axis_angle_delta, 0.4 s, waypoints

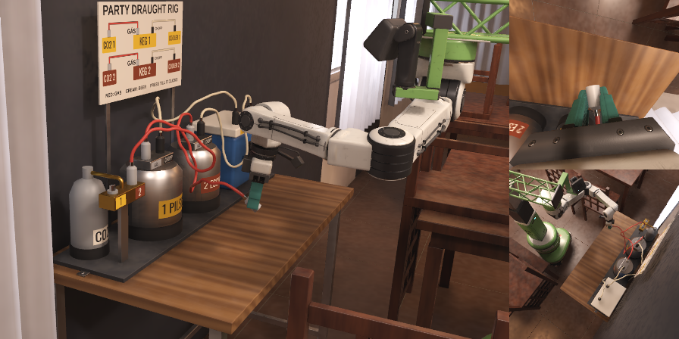R 772 147 167, 14 -1 -99, -11 99 -3, 24. Camera 590 1581 696, 12 -95 -29, -99 -14 6

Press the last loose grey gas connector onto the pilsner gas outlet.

position: 9.8 9.3 5.4; rotation: 0.11 -0.99 -0.06 20.3; gripper: 0.0
